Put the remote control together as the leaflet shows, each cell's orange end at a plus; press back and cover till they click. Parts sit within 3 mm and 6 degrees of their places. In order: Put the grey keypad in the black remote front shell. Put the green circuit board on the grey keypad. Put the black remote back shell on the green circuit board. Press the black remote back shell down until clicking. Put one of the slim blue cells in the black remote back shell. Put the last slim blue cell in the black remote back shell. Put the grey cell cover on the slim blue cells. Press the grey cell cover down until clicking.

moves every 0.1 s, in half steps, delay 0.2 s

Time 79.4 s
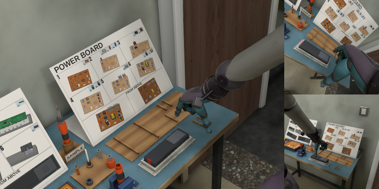C537 R520689465500600500428500569072t515488623i515606624m507543574r490541566l478539559e586573406

hold
hold
hold
hold
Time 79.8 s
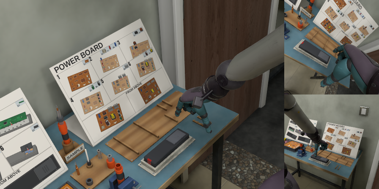C537 R520689465500600500428500569072t515488623i515606624m507543574r490541566l479539560e586573406

hold
hold
hold
hold
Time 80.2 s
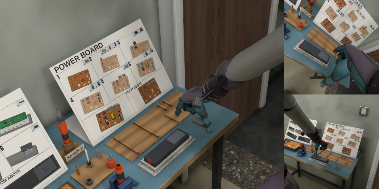C537 R520689465500600500428500569072t515488623i515606624m507543574r490541566l479539560e586573406

done
